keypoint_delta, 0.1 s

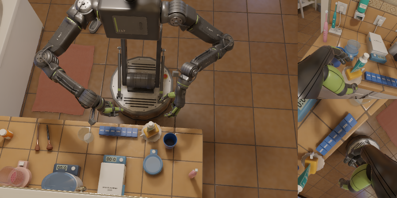R -184 1304 437, 85 53 7, -53 85 3, 40, tips 15 19 124, 24 74 125, 6 74 125, -10 40 66, -21 39 60. L 44 1291 451, -74 63 -24, -34 -4 94, 60, tips 15 -9 124, 23 -84 126, 6 -84 125, -10 -41 66, -22 -39 60. Camera 1474, -2 93 36, 100 3 0

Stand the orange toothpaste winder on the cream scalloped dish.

done
